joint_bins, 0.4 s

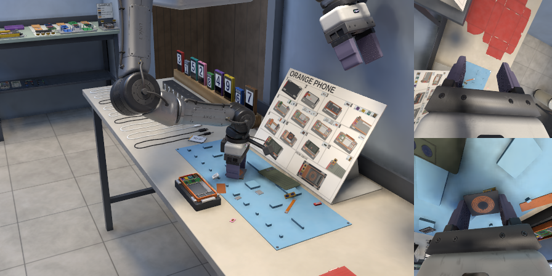R joints 21 24 -86 95 26 -74 50, 229 -58 18, -4 1 -100, 48 -88 -3, 58. L joints 77 -3 -80 73 42 -86 -108, 624 -116 442, 56 0 -83, -1 -100 -1, 63. Torso joints 603. Base. Camera 1060 -900 645, -69 60 -41, 66 75 0

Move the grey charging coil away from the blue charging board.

130 129 124 139 127 120 124 151 128 128 128 128 128 128 128 171 128 128 128 128
